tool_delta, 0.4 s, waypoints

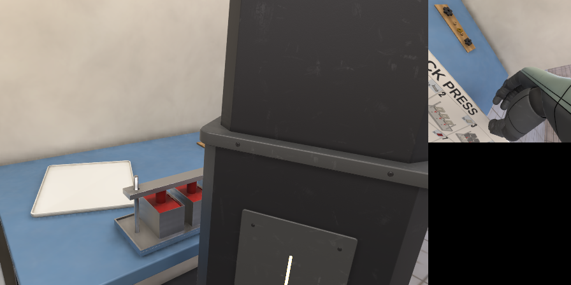R 470 152 1204, 40 91 13, -60 15 78, 30, tips 19 31 149, 31 81 150, 8 81 150, -13 48 79. Base. Camera 448, 2 33 94, 100 -6 0

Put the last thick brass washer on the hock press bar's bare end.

R609423434500500500501t500500500i500500500m500500500r500501500 B500500500
